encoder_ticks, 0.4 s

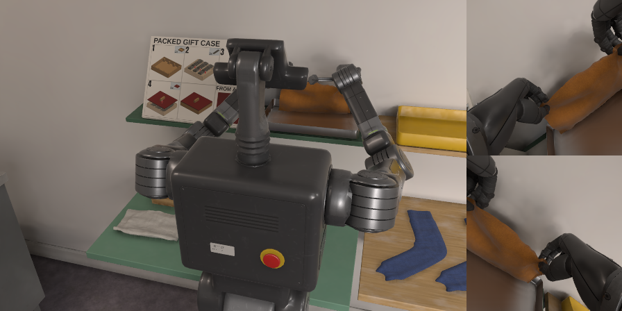R joints 69 9 -37 68 11 -60 27, 742 -104 1207, 55 -1 -84, 83 9 54, 0, tips 16 43 122, 22 56 125, 4 55 124, -13 52 122, -27 54 109. L joints 71 9 -40 66 12 -59 30, 743 87 1206, 54 0 -84, -84 10 -54, 0, tips 16 -46 122, 21 -59 126, 4 -55 124, -12 -53 122, -28 -55 110. Torso joints 391. Base. Camera -719 -209 1788, 82 29 -50, 30 -95 -5
2831,2156,1632,2819,2170,1370,2359,0,16,43,122,22,56,125,4,55,124,-13,52,122,-27,54,109,2852,2151,1589,2800,2183,1378,2391,0,16,-46,122,21,-59,126,4,-55,124,-12,-53,122,-28,-55,110,391,0,0,2048

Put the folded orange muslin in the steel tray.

2804,2170,1634,2872,2183,1319,2361,0,17,53,118,21,48,122,4,54,123,-13,52,122,-27,55,109,2827,2164,1590,2852,2194,1326,2393,0,17,-55,118,21,-49,122,4,-54,123,-12,-53,122,-28,-55,110,391,0,0,2048
